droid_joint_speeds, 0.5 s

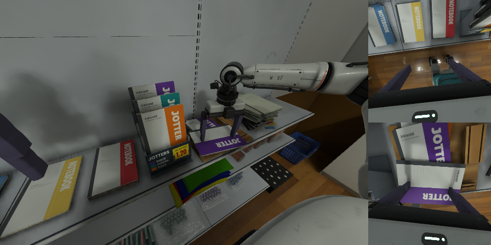R joints 127 65 -124 108 -76 86 54, 423 -350 57, 0 0 -100, -29 -96 0, 128. L joints 149 39 -109 107 -43 97 -117, 333 166 263, 0 0 -100, 0 -100 0, 128. Torso joints 392. Base. Head -28 36. Camera 147 -41 417, 71 -38 -59, -47 -88 0

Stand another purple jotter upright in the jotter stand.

[0.22, 0.52, 0.11, 0.18, -0.04, 0.03, 0.00, 0.32, 0.00, 0.00, 0.00, 0.00, 0.00, 0.00, 0.00, 0.00, 0.000, 0.000, 0.000, 0.000, 0.00, 0.00]
